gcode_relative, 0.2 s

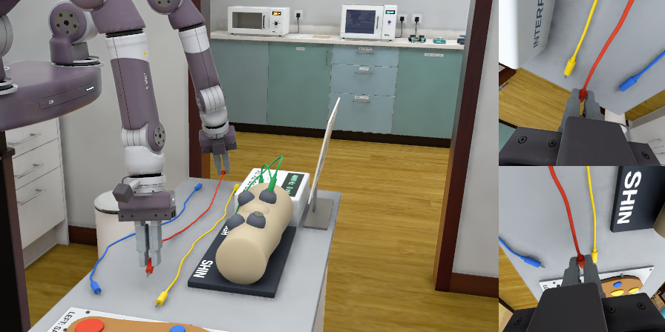R 426 -266 844, 11 -23 -97, 99 13 8, 11. L 418 304 837, 7 34 -94, -96 -24 -15, 11. Base. Camera 781 -1132 1323, -19 93 -31, 98 20 2

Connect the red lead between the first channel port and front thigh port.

T1 G91 G1 X0.6 Y2.7 Z12.9 A5.9 B-1.3 C-5.4 S0.4
T2 G91 G1 X1.9 Y0.1 Z12.2 A-4.2 B-3.4 C4.6 S0.4
